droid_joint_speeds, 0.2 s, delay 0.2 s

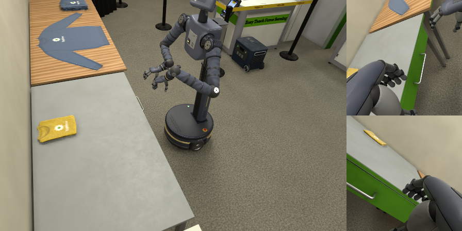R joints 22 29 -76 116 -36 -81 83, 448 -53 846, 48 0 -88, 88 -1 48, 75, tips 15 2 125, 21 92 126, 4 91 125, -13 92 122, -27 91 109. L joints 19 47 -11 117 -111 83 162, 469 247 977, 0 0 -100, -64 77 0, 62, tips 15 -9 125, 21 -86 126, 4 -85 125, -13 -85 122, -27 -88 109. Torso joints 746. Base. Camera 1016 1498 2026, -34 -63 -69, -91 40 8

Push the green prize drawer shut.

[-0.03, 0.18, 0.04, 0.24, 0.10, -0.06, -0.05, 0.10, 0.000, -0.001, 0.000, 0.000, 0.005, 0.000, 0.000, 0.004, 0.000, 0.000, 0.002, 0.000, 0.001, 0.011, -0.006, -0.01, 0.00, 0.00, 0.00, 0.00, 0.00, 0.00, 0.36, 0.000, 0.000, 0.000, 0.000, 0.000, 0.000, 0.000, 0.000, 0.000, 0.000, 0.000, 0.000, 0.000, 0.000, 0.000, 0.001, 0.000, 0.000, 0.00]
